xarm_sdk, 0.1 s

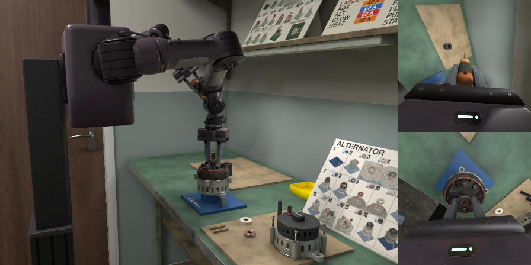R 465 63 174, 0 0 -100, 70 -71 0, 33. L 515 313 436, 64 0 -77, 72 -34 60, 31. Base. Camera -87 -1055 494, 40 90 -17, 91 -40 0
right.set_servo_cartesian([465.1, 62.9, 174.3, -179.9, 0.1, 44.5])
right.set_gripper_position(255)
left.set_servo_cartesian([514.6, 312.8, 436.2, 141.8, -12.7, 74.3])
left.set_gripper_position(243)
base.move(0.0, 0.0, 0.0)

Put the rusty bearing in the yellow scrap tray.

right.set_servo_cartesian([464.5, 63.0, 185.6, -180.2, -0.2, 44.5])
right.set_gripper_position(3)
left.set_servo_cartesian([513.1, 312.3, 437.2, 141.7, -12.8, 74.3])
left.set_gripper_position(179)
base.move(0.1, 0.1, 0.0)
